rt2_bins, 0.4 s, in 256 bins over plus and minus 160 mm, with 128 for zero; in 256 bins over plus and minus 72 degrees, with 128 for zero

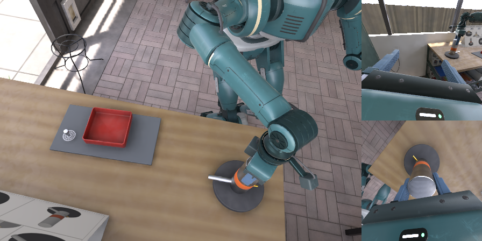R 528 -395 949, 1 0 -100, 55 -83 0, 56. L 423 183 1065, 72 -69 -7, -69 -69 -22, 110. Base. Camera 636 -658 1504, -46 21 -86, 32 95 6

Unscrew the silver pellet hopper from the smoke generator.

0 128 128 128 128 129 214 148 128 128 128 128 128 128 0 128 128 128
